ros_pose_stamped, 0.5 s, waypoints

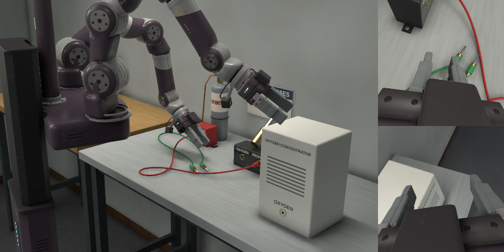R 424 -512 368, 58 -58 -57, -71 -70 -1, 94. L 495 62 78, 31 -70 -65, -91 -41 0, 30. Base. Camera -328 -1491 742, 42 85 -32, 90 -44 0
right_pose: {position: {x: 0.4244, y: -0.5121, z: 0.3682}, orientation: {x: 0.818, y: -0.343, z: 0.427, w: 0.176}}
right_gripper: {position: 0.0940}
left_pose: {position: {x: 0.4951, y: 0.0620, z: 0.0781}, orientation: {x: 0.761, y: -0.495, z: 0.351, w: 0.229}}
left_gripper: {position: 0.0299}
base: {forward: 0.0000, left: 0.0000, turn_left: 0.000}

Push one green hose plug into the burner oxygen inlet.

right_pose: {position: {x: 0.4244, y: -0.5123, z: 0.3681}, orientation: {x: 0.817, y: -0.344, z: 0.428, w: 0.175}}
left_pose: {position: {x: 0.4673, y: 0.0272, z: 0.0528}, orientation: {x: 0.628, y: -0.637, z: 0.309, w: 0.323}}
